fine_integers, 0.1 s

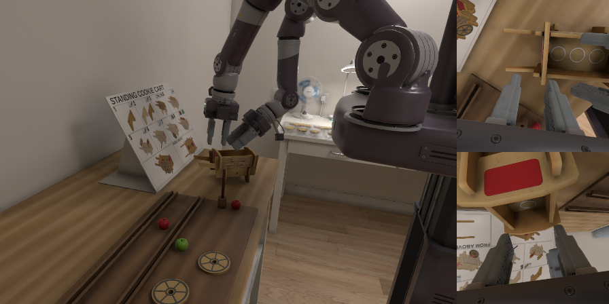R 447 -81 124, 57 51 -64, -65 76 2, 53. L 478 -16 144, 8 1 -100, -83 -55 -8, 32. Base. Camera 114 819 432, 34 -88 -33, -92 -38 7
44748,-8073,12437,-7875,21569,4003,5332,47759,-1602,14420,-27179,14697,-1072,3230,0,0,0

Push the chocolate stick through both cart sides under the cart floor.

44774,-8061,12419,-7874,21573,3994,5332,45646,2113,15195,-25846,15895,91,3530,9,6,-2
